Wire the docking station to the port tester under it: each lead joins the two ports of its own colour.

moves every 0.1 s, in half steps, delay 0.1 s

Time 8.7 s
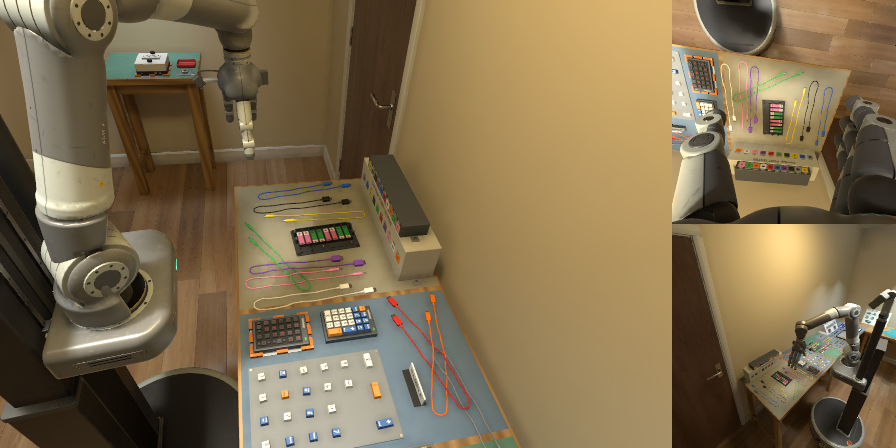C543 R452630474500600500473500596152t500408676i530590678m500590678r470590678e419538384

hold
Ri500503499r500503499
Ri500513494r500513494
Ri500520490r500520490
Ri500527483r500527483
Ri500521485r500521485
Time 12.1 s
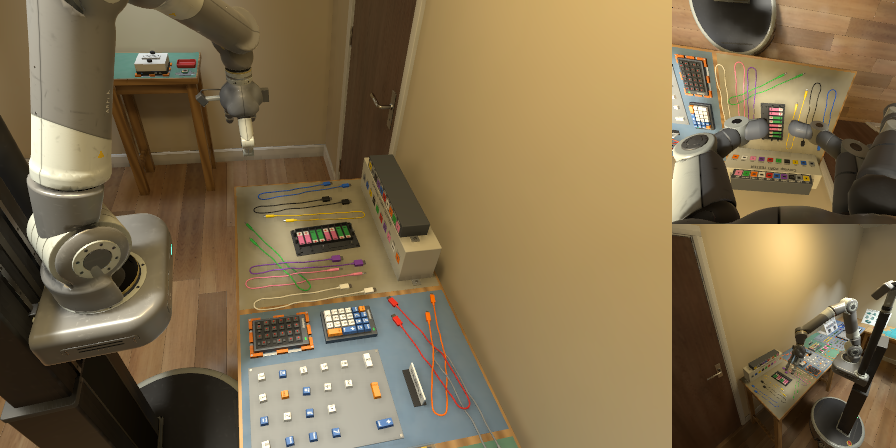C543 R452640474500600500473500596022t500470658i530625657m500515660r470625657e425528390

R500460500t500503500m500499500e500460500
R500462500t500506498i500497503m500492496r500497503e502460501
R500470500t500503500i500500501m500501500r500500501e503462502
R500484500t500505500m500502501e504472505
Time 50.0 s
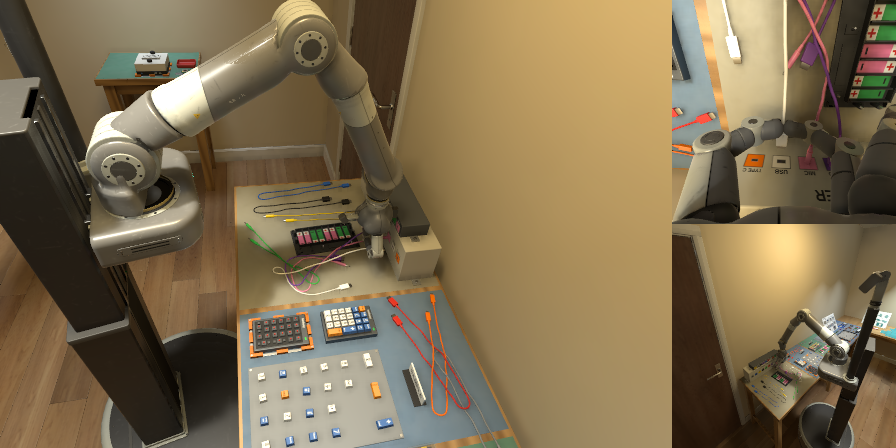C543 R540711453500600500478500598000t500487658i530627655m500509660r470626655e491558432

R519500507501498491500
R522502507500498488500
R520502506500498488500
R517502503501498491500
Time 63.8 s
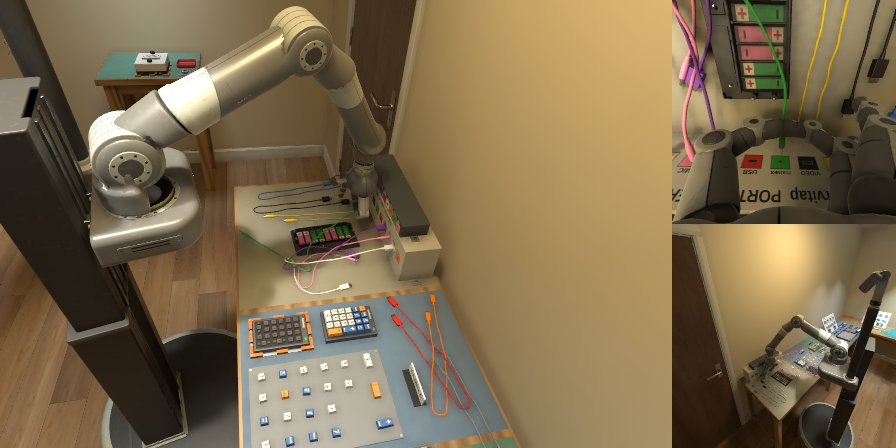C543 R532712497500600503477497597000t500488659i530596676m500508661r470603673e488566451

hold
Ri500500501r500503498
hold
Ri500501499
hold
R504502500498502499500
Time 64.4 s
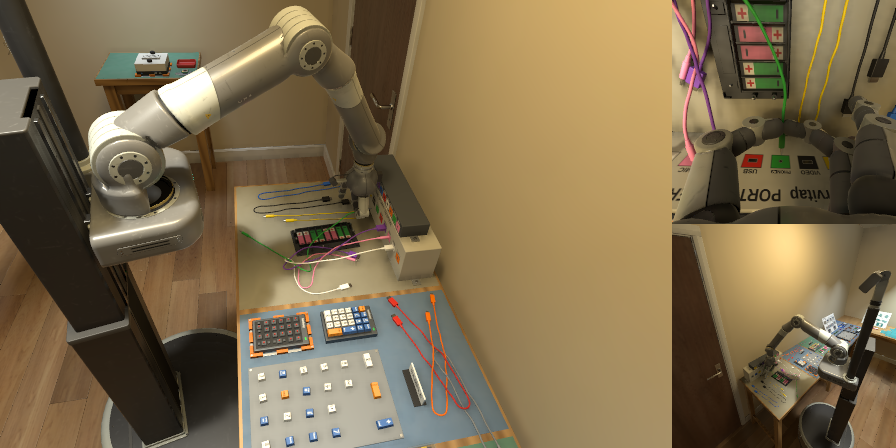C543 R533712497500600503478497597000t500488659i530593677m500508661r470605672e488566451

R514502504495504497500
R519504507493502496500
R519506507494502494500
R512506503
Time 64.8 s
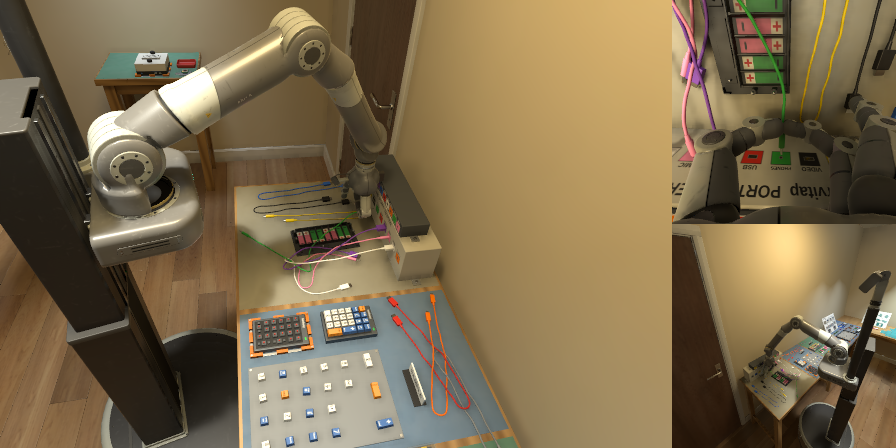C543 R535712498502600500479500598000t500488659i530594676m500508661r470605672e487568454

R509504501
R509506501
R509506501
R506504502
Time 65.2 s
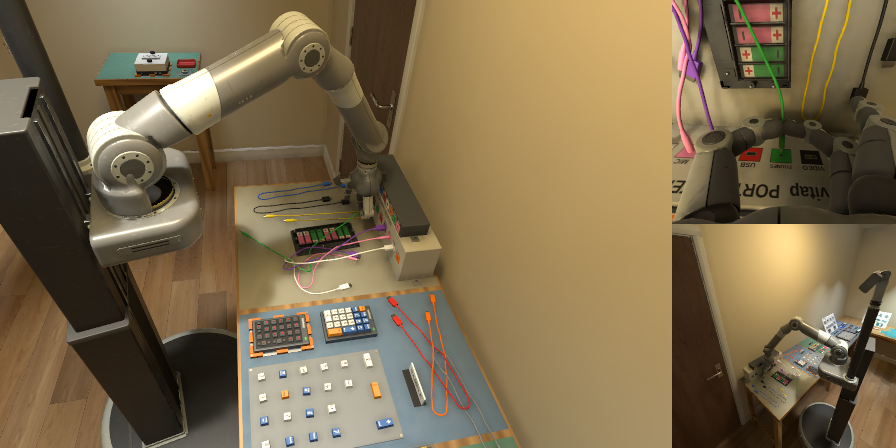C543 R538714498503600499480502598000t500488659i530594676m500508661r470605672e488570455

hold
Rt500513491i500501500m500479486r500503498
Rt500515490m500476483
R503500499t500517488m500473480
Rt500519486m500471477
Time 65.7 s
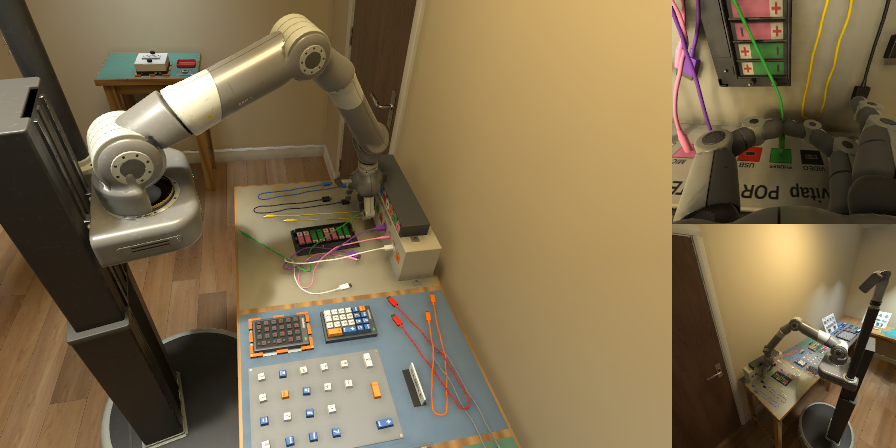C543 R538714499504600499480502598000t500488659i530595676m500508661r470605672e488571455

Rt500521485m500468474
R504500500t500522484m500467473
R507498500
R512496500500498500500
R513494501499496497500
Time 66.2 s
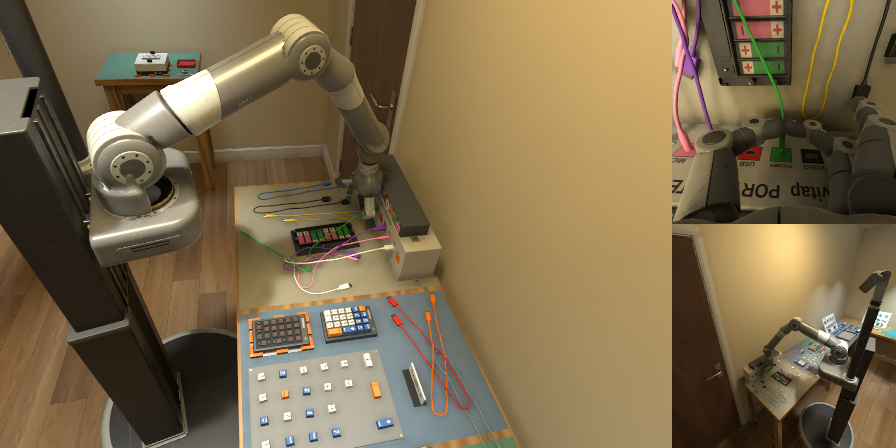C543 R539714498504600499480502598000t500488659i530595676m500508661r470605672e488571455

R514490504502492494500
R514486504503490492500
R517486503502492494500t500521484m500468474
R523486505502494494500
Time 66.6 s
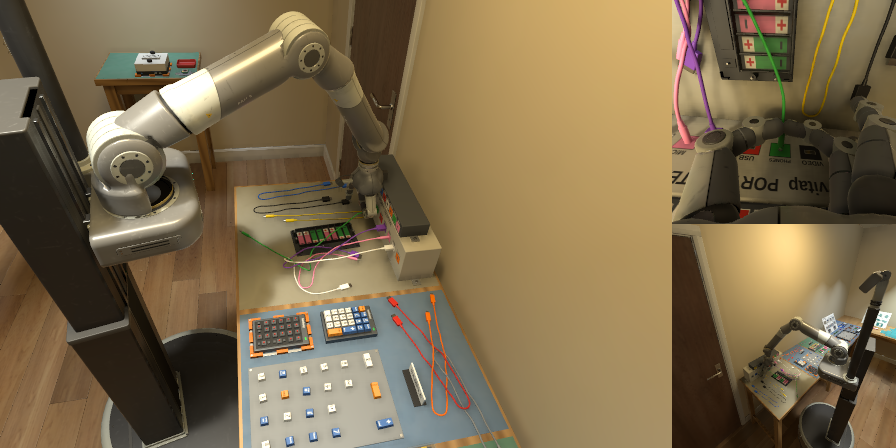C543 R539713499506600500475502597000t500488659i530595676m500508662r470605672e487569455

R529484507t500522483i500501500m500467472
R537486509
R532490506
hold
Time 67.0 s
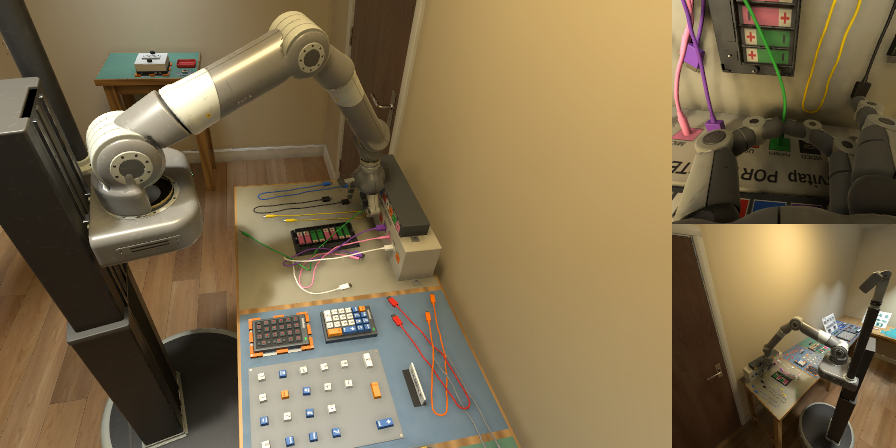C543 R541712499507600500473502596000t500488660i530596676m500508662r470605672e488570455

hold
R519494503502500497500t500521484i500502499m500469475r500505497
R511496502501500498500t500511490i500513492m500482486r500505496
R503494499500500500500t500499497i500519489m500500496r500511492
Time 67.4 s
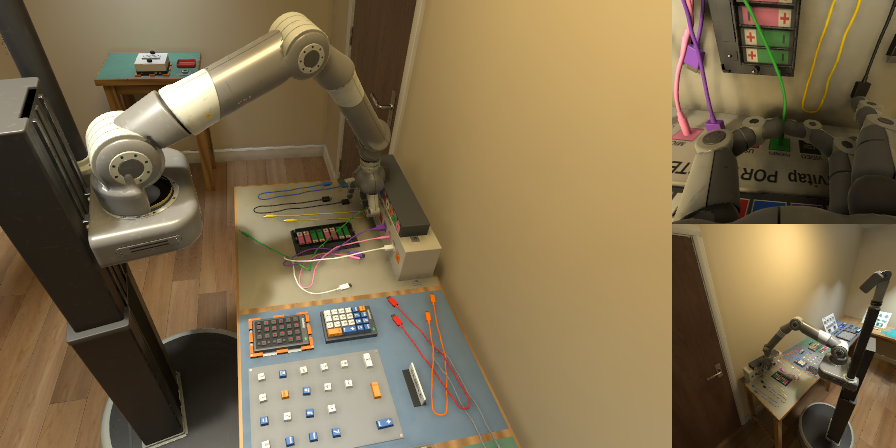C543 R541712499507600500473502596000t500488660i530596676m500508662r470606671e488570455

R497488498t500495498i500524484m500507498
R487468499t500495499i500517488m500508499r500511491
R473452497t500495499i500510492m500507500r500508493
R447454497499500502500t500498500m500503501r500507494
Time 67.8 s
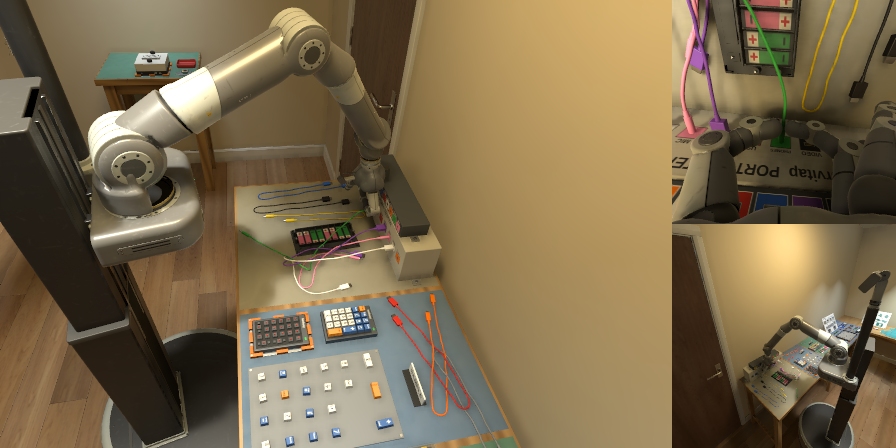C543 R540709499507600500473502596005t500485658i530621660m500513659r470617663e487566454

R426468505501500503500m500500501
R434486544504500505500m500499500r500502498
R453500582505500508500m500499500
R466508599505500510500
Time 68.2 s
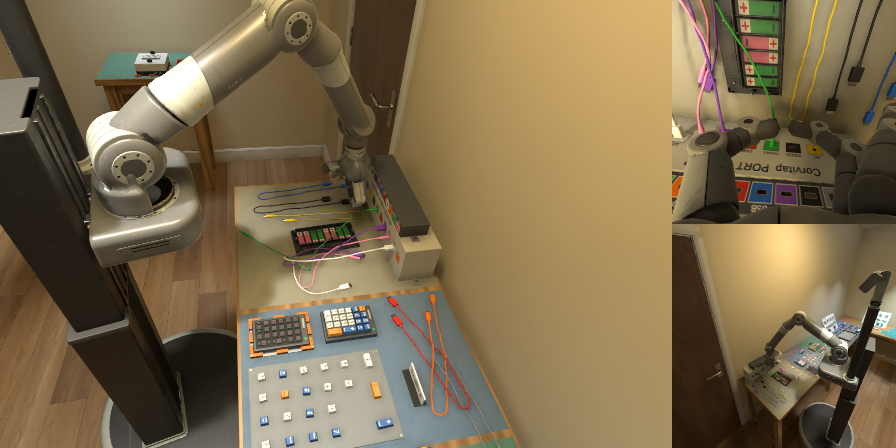C543 R527701502505600502473500596010t500482658i530625657m500515660r470624657e480557454

R472506593506500509500
R477504570506500506500
R484502544505500503500
R493500522503500502500
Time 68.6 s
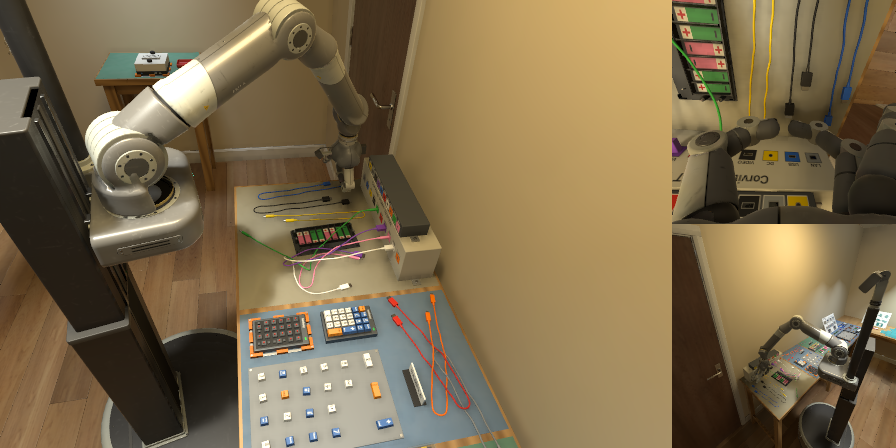C543 R520703522499600505474495596009t500482658i530625657m500515660r470625657e480563462

R500500504
hold
hold
R500500500
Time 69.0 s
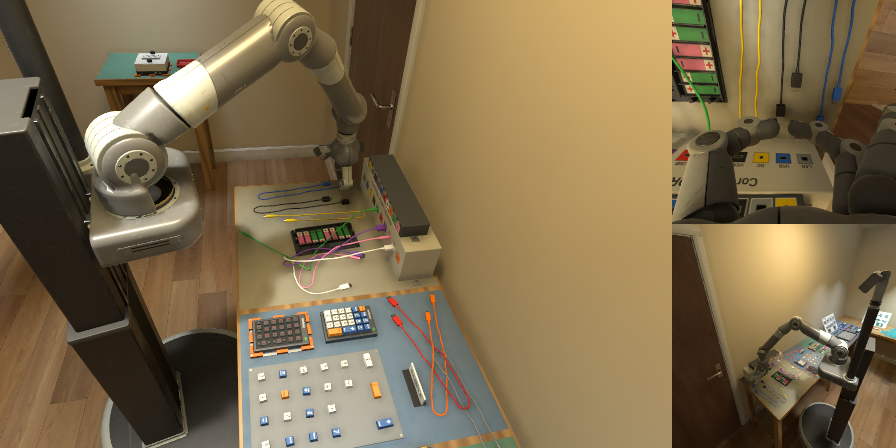C543 R519703524498600506474493596009t500482658i530625657m500515660r470625657e480564462

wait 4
R501500498
hold
hold
hold
R502520501
R502544501
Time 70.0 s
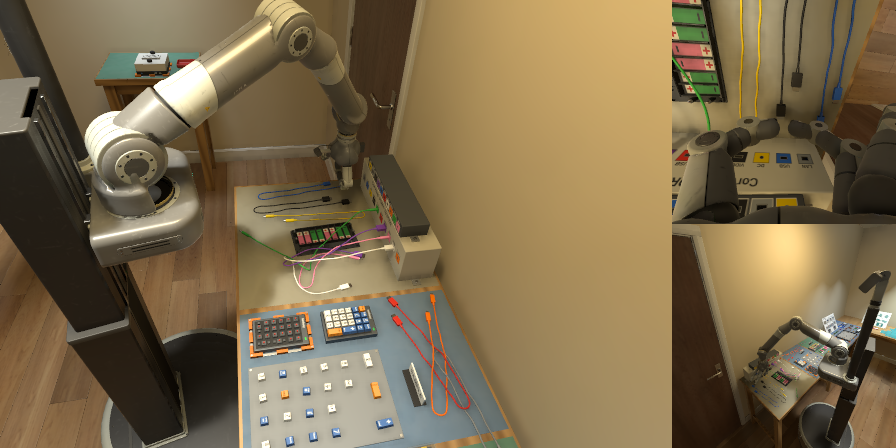C543 R519703524498600507474493596009t500482658i530625657m500515660r470625657e480564462

R501568503
R501578503
R500576500
R500566500
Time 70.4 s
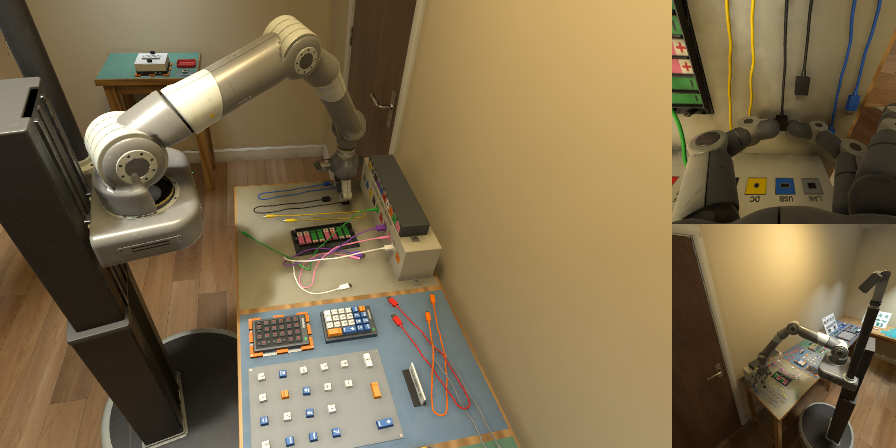C543 R519719525498600506474494596009t500482658i530625657m500515660r470625657e483575466

R500546500
R500526500
R498510499
hold
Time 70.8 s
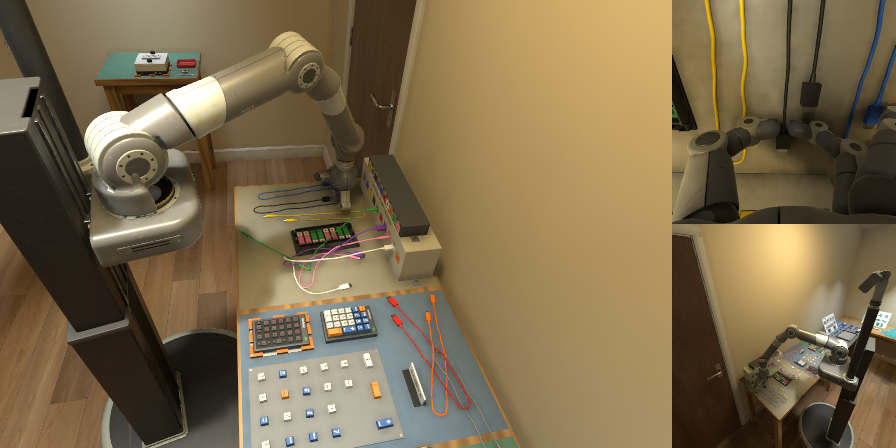C543 R519728525498600506474493596009t500483657i530625657m500515660r470625657e484583468

hold
R500502500t500504501m500495500
hold
Rm500495500
Rt500504500m500495500
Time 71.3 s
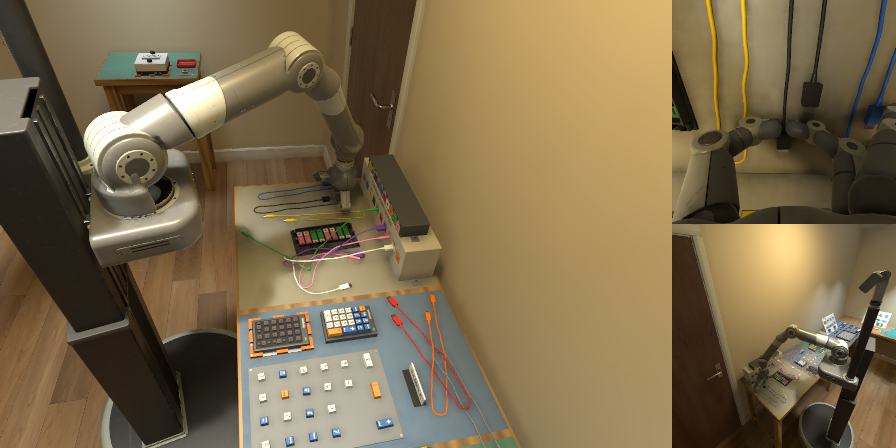C543 R519727524498600506474493596002t500485658i530625657m500511660r470625657e484583468

Rt500504500
Rt500499500m500499499
Rt500502498i500498501m500494496r500498502
Rt500503498i500497502r500496504
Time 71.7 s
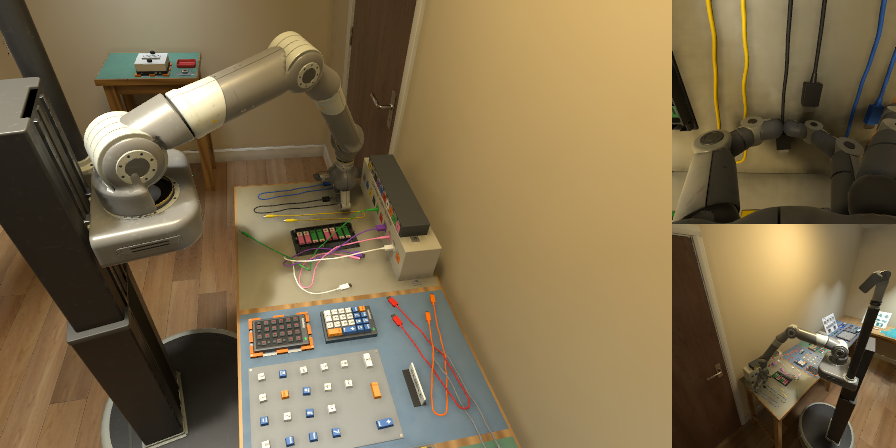C543 R519727524498600506474493596000t500486658i530625657m500509661r470625657e484583468

R497496501i500495504r500495504
R497486501
R497470501i500497503
R494450498i500498502r500499501
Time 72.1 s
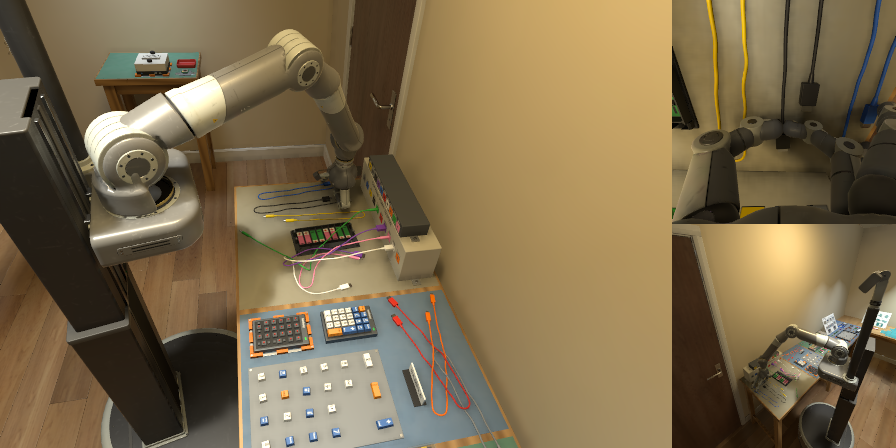C543 R519724525498600507474493596000t500487657i530619661m500509660r470619661e484580467

R487430494
R479414492500502500500
R473408490
R466408486499504502500
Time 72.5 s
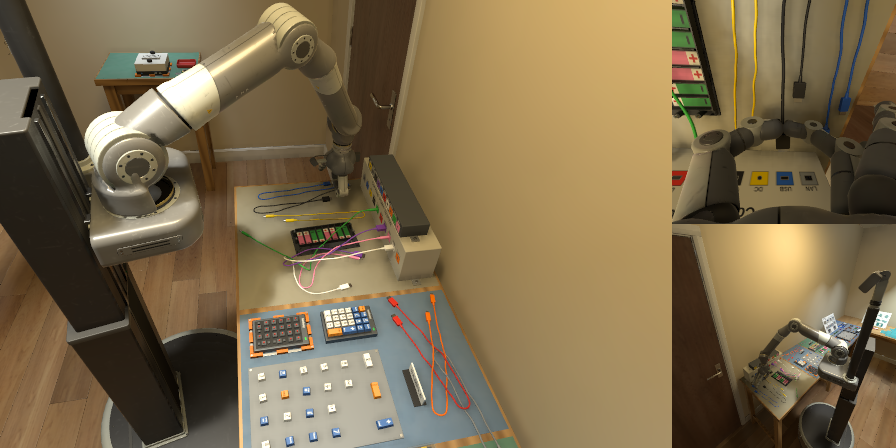C543 R515709523499600507474493596000t500487657i530618662m500509660r470619662e481569464

R482438465499506502500
R514488433499506502500
R543526425
R561538449
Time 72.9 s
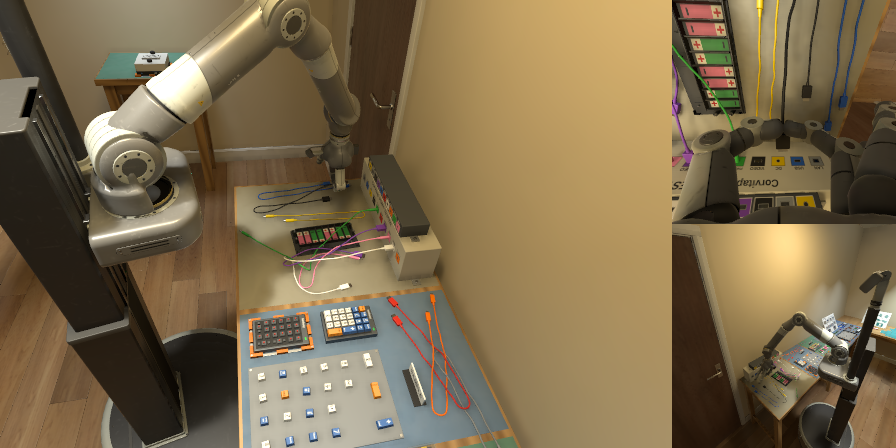C543 R515700513499600507478493597000t500487657i530618662m500509660r470618662e478556457

R561538475
R553536486
R543534492
R531530496
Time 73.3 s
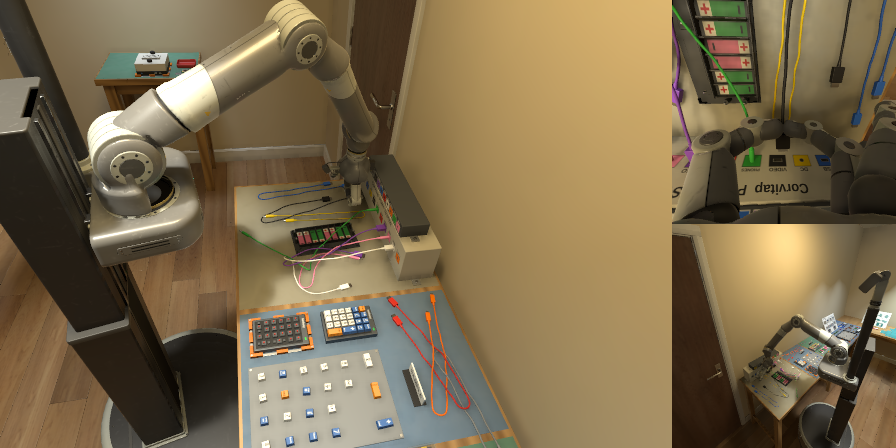C543 R528709508498600507478493597000t500487657i530618662m500509660r470618662e486564453

R516520501
R506508502
hold
hold
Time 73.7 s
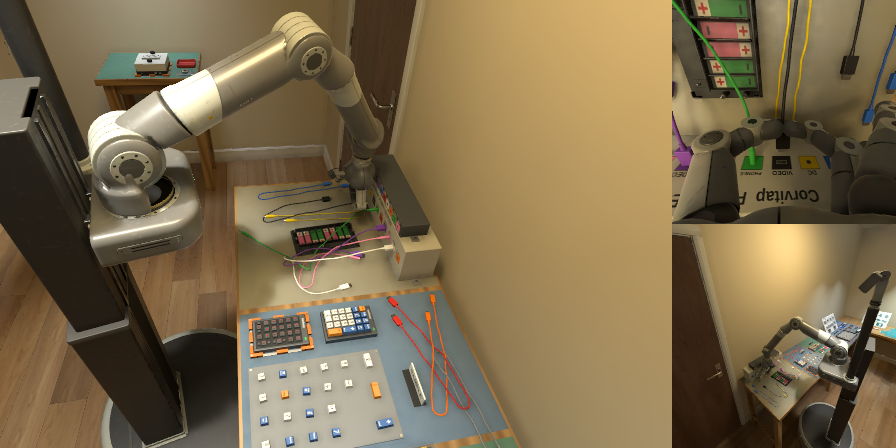C543 R531712507498600507478493597000t500487657i530618662m500509660r470618662e488570453

R500500500
hold
R499500502
hold
hold
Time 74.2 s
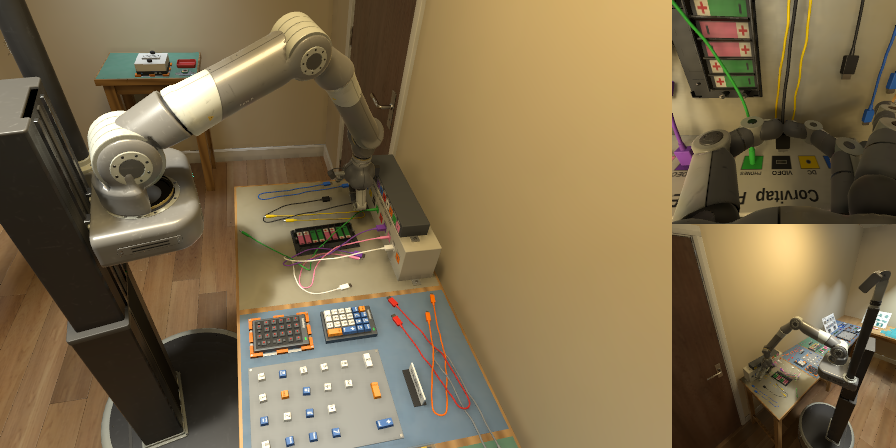C543 R531712508498600507478493597000t500487657i530618662m500509660r470618662e488570454

R511496502498502496500
R518492505495504492500
R520494506497504493500
R515500502498502496500
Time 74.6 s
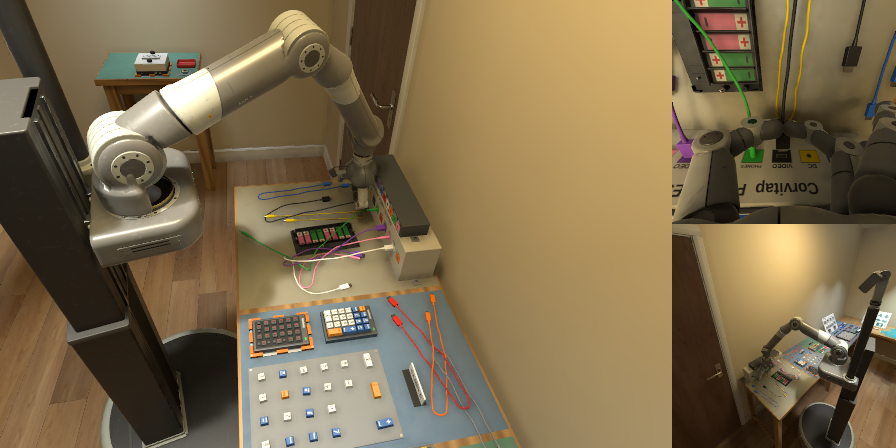C543 R533711508502600505480496598000t500487657i530618662m500509660r470618662e487569456

R512504500
R508504503
R506506502
R506506502
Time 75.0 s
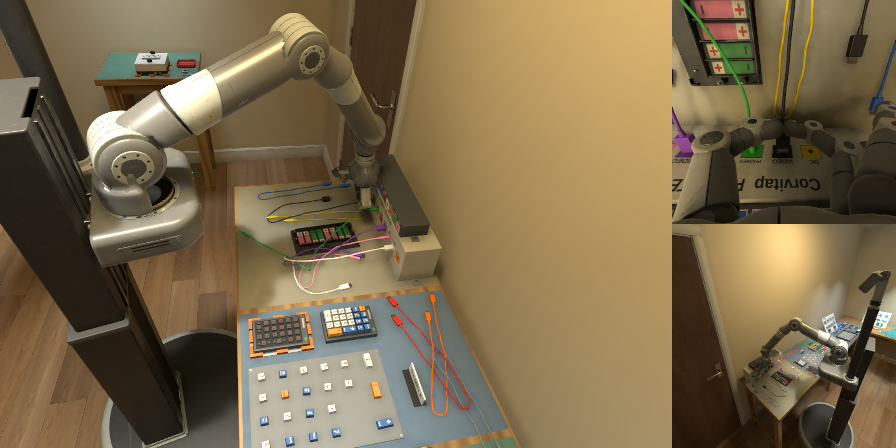C543 R536712509503600504480496598000t500487657i530618662m500509660r470618662e487571457

hold
hold
hold
hold
R503494499
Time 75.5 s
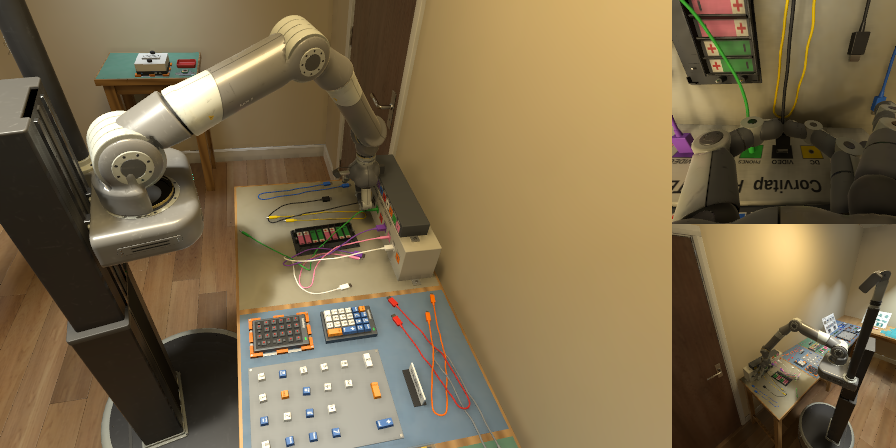C543 R536713509503600504480496598000t500487657i530618662m500509660r470618662e487572457

R504490500
R506492502501498498500
R508496503502494497500
R508498503502492494500
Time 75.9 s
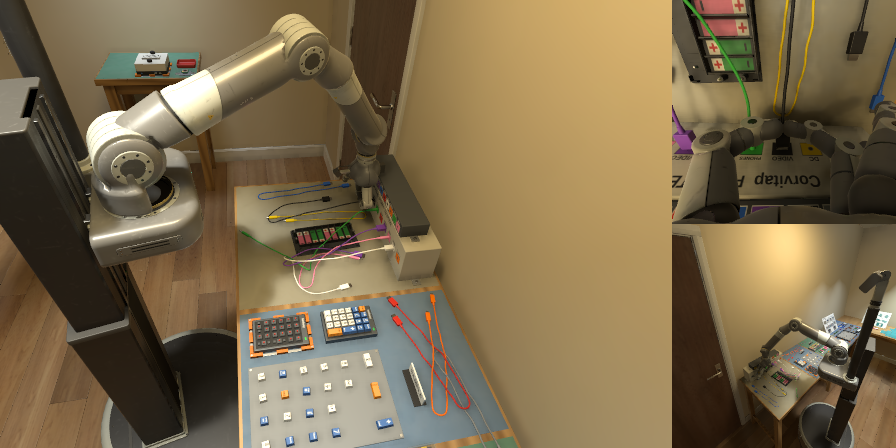C543 R537712509503600504480496598000t500487657i530618662m500508660r470618662e487571457

R510498504502490494500
R513498506502492494500i500499501m500494497r500499501
R520498506
R526496507t500504498i500498501m500493497r500497502
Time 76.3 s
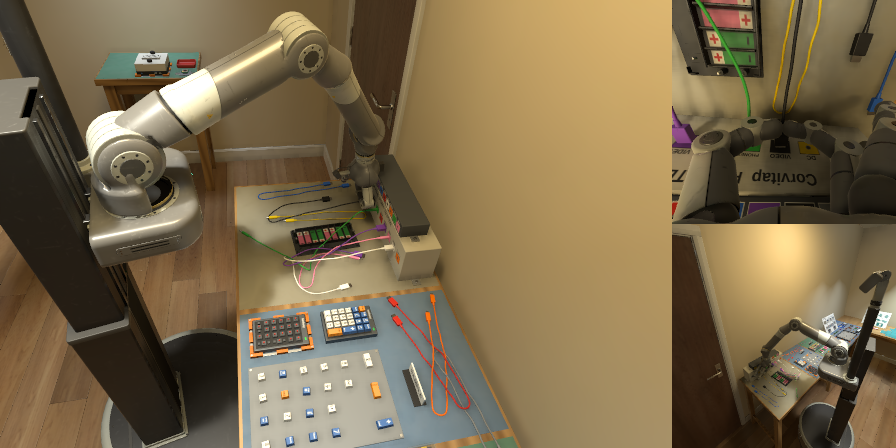C543 R537711509506600506474496596000t500486658i530618663m500508660r470618662e487570457

R532496509501496498500t500505497i500499500m500492496r500499501
R529498507t500506497i500499501r500498501
Ri500498501m500490494
hold
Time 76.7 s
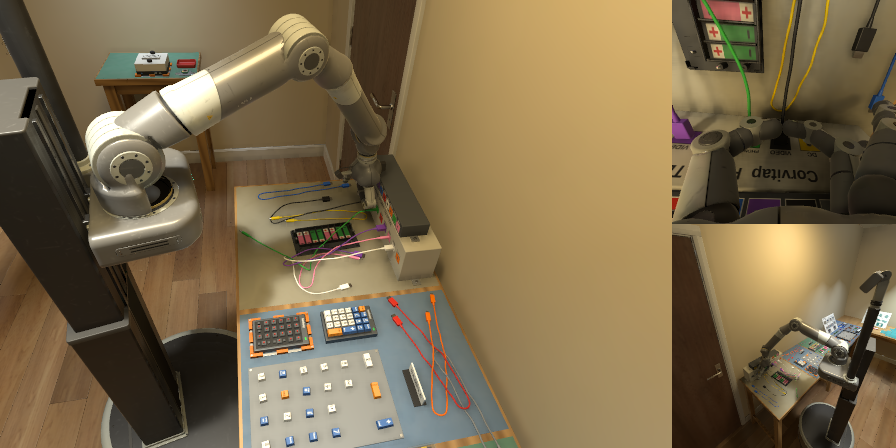C543 R539711510506600506473496596000t500486658i530617664m500508660r470616664e487571456

Rt500508496i500497502m500489493r500498501
R523496508501498498500
R522496507t500506497i500499501m500491495
R514498504t500502499m500497498r500501500
R504498500500498500500t500499500i500501499m500501500r500502499
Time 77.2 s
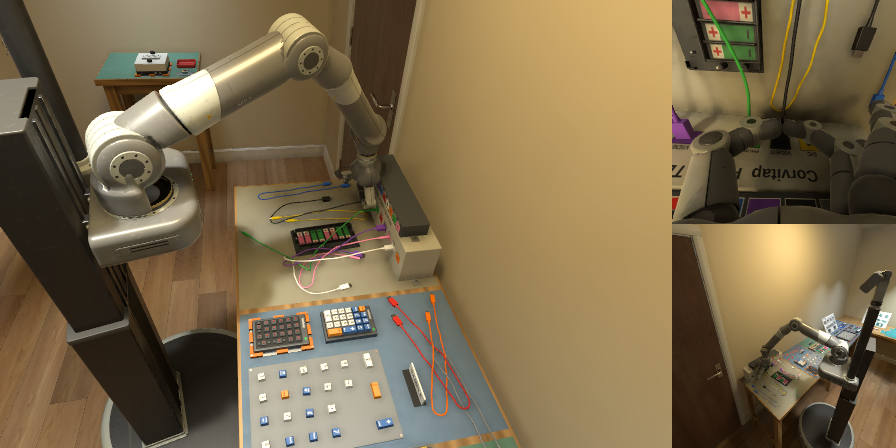C543 R539711510507600506474496596000t500486658i530613666m500508660r470613666e487571457

R499490497t500498500i500501499m500502500r500501499
R492480497t500496500m500504500
R474466496t500496500m500505500r500501499
R459456493500504500500t500499500i500506496m500505500r500505496
